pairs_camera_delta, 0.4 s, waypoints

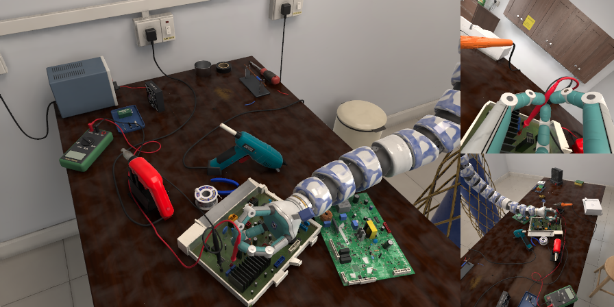R 22 188 729, -77 43 -47, -63 -62 47, 23, tips 0 6 136, 14 23 135, -12 23 135. Camera 1492, 0 -74 -67

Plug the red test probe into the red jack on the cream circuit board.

position x=+0 y=+2 z=+2 grip=-3 thumb thumb_x=+0 thumb_y=+21 thumb_z=-20 index index_x=-1 index_y=-16 index_z=-4 middle middle_x=+0 middle_y=-17 middle_z=-4
